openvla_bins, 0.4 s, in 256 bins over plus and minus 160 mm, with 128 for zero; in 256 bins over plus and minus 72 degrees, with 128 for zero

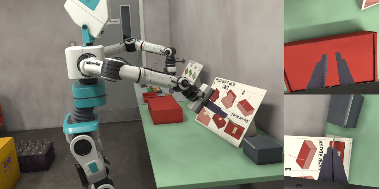R 373 93 1145, 80 52 28, -57 82 10, 0. L 194 -23 1658, 6 97 24, 8 24 -97, 22. Base. Camera 565, -6 -97 -24

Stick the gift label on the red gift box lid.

86 110 192 128 125 129 0 128 128 128 128 128 128 44 128 128 128
